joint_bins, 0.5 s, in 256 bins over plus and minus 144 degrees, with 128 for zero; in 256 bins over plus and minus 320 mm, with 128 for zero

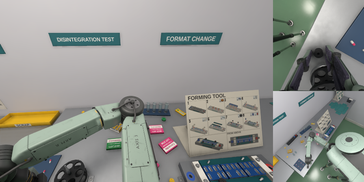R joints -9 99 -82 130 -78 90 6, 320 351 25, 0 0 -100, 72 69 0, 38. Torso joints 605. Base. Camera 246 15 540, 86 14 -49, 16 -99 0

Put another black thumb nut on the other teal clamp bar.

128 128 128 128 128 128 128 45 128 128 128 128
